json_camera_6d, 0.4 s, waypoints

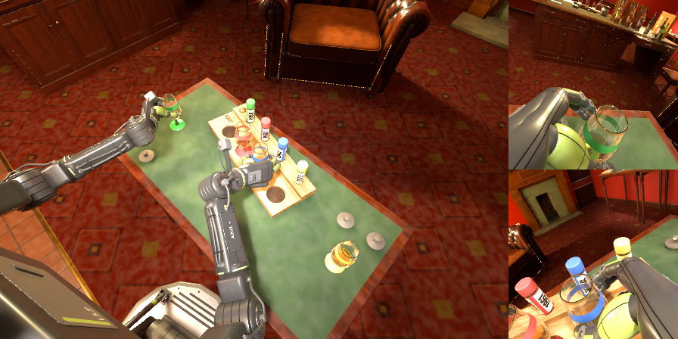R 19 -34 818, 4 -36 93, 100 5 -2, 48, tips 16 13 125, 24 75 125, 6 77 125, -10 43 56, -22 42 51. L -297 -216 943, 51 -23 83, 77 54 -33, 70, tips 15 -4 125, 24 -89 125, 6 -89 125, -10 -40 66, -21 -39 59. Base. Camera 1578, 1 -53 -85
{"right": {"position": [0.019, -0.034, 0.818], "rotation": [0.042, -0.932, -0.359, 0.998, 0.054, -0.021], "gripper": 0.048, "thumb": [0.016, 0.013, 0.125], "index": [0.024, 0.075, 0.125], "middle": [0.006, 0.077, 0.125], "ring": [-0.010, 0.043, 0.056], "little": [-0.022, 0.042, 0.051]}, "left": {"position": [-0.297, -0.216, 0.943], "rotation": [0.372, -0.811, -0.452, 0.774, 0.540, -0.331], "gripper": 0.070, "thumb": [0.015, -0.004, 0.125], "index": [0.024, -0.089, 0.125], "middle": [0.006, -0.089, 0.125], "ring": [-0.010, -0.040, 0.066], "little": [-0.021, -0.039, 0.059]}, "base": [0.000, 0.000, 0.000]}

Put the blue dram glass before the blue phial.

{"right": {"position": [0.019, -0.034, 0.818], "rotation": [0.043, -0.932, -0.359, 0.998, 0.054, -0.020], "gripper": 0.034, "thumb": [0.017, 0.013, 0.125], "index": [0.024, 0.074, 0.125], "middle": [0.006, 0.076, 0.125], "ring": [-0.011, 0.043, 0.056], "little": [-0.021, 0.042, 0.051]}, "left": {"position": [-0.297, -0.216, 0.942], "rotation": [0.372, -0.811, -0.452, 0.775, 0.540, -0.330], "gripper": 0.062, "thumb": [0.015, -0.007, 0.125], "index": [0.024, -0.084, 0.125], "middle": [0.006, -0.084, 0.125], "ring": [-0.010, -0.041, 0.065], "little": [-0.021, -0.040, 0.058]}, "base": [0.000, 0.000, 0.000]}
